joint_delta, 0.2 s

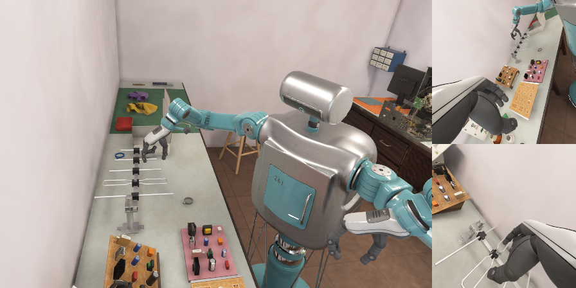R joints 1 71 32 127 61 -91 39, 422 -452 252, 1 0 -100, 96 -29 1, 40, tips 15 9 125, 15 84 125, 6 44 74. L joints 93 66 -39 99 113 -101 -19, 428 325 413, -1 0 -100, -47 88 0, 38, tips 15 -20 124, 21 -73 125, 4 -73 125. Torso joints 263. Base. Camera 972 434 886, -62 -62 -47, -74 67 9

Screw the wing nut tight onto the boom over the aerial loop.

R515503544564551432534500t500501500i500500500m499500500 L500500500500500500500499t500500500i500499500m500500500 B500500500
